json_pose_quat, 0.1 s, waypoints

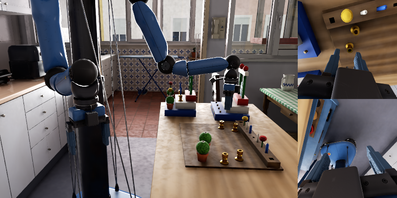R 480 -216 166, 0 0 -100, 0 -100 0, 94. L 397 549 130, 0 0 -100, 48 -88 -1, 38. Base. Camera 1123 -431 495, -80 54 -27, 56 83 0
{"right": {"position": [0.480, -0.216, 0.166], "rotation": [0.000, 1.000, 0.000, 0.000], "gripper": 0.094}, "left": {"position": [0.397, 0.549, 0.130], "rotation": [0.003, -0.969, -0.248, 0.000], "gripper": 0.038}, "base": [0.000, 0.000, 0.000]}

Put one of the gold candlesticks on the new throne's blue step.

{"right": {"position": [0.480, -0.215, 0.165]}, "left": {"position": [0.384, 0.527, 0.080], "rotation": [0.000, -0.945, -0.326, -0.002]}}
